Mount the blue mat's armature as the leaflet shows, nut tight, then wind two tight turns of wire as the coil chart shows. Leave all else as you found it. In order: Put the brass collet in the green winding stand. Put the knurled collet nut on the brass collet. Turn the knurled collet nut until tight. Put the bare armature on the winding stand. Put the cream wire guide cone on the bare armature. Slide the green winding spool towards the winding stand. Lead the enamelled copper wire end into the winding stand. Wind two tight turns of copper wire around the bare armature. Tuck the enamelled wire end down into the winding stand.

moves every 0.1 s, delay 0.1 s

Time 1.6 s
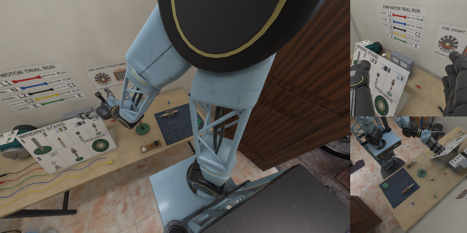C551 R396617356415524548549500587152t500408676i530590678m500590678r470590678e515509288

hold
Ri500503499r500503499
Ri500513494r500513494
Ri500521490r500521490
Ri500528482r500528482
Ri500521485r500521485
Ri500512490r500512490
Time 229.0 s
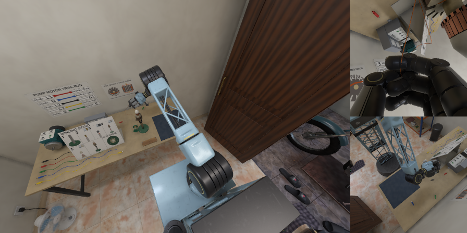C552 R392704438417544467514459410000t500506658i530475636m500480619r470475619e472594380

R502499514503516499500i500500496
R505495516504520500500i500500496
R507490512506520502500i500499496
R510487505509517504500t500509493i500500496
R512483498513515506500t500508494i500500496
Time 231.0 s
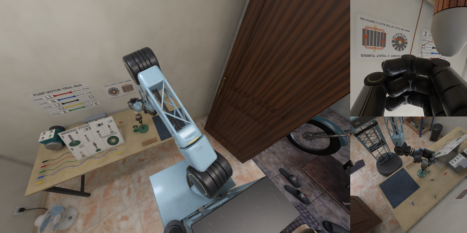C552 R400690435417523551449507414000t500508657i530476624m500481619r470475619e467566360

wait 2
R506499502497509501500
R512499504495519503500
R515500503494523503500
R515501503494523504500
R517502504493523506500
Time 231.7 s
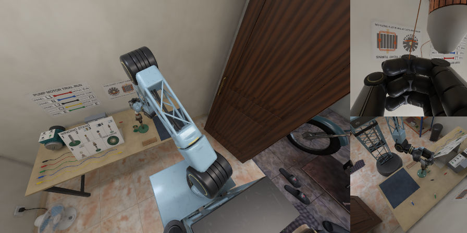C551 R405691438431524569429499430000t500508657i530476624m500481619r470475619e464564356

R518503503492523507500
R518504501492523508500
R519505500492522509500
R520506500492520511500
R521507500491519512500
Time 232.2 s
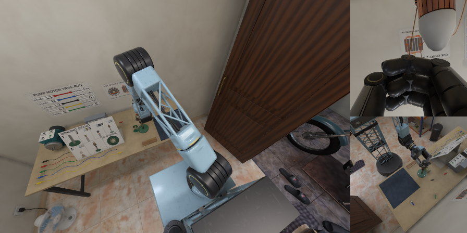C551 R415692440459526587409478464000t500508657i530475624m500481619r470475619e462563354

R521509498491519513500
R519510497491519514500e507502507
R518511495491518514500
R518511495491517515500
R517511493491517515500
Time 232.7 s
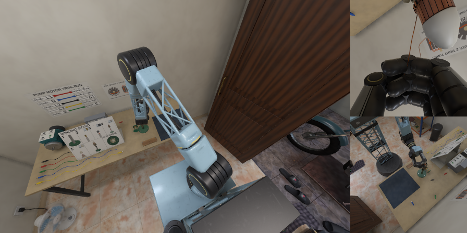C552 R426698438482534592412452501000t500508657i530475624m500481619r470475619e466563357

R514512493492516514500
R509507496495510508500
Rt500509493
R500500499
R500500499500500500500
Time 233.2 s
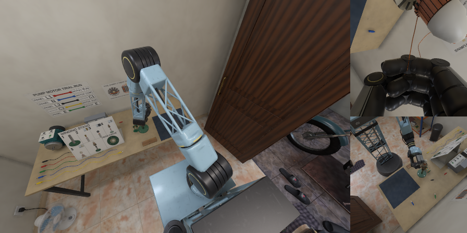C552 R432702436493541591423440521000t500508657i530475624m500481619r470475619e467563358

hold
R501501499499501502500
R505506494496505509500
R509512489492508516500
R511516487490510519500
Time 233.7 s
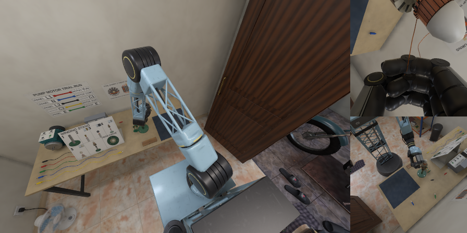C551 R433704434494544590430434527000t500508657i530475624m500481619r470475619e471563361

R509517486490511520500
R506516484490512520500
R503515484491512519500e519503515
R501514484492512519500
R500514485492512519500
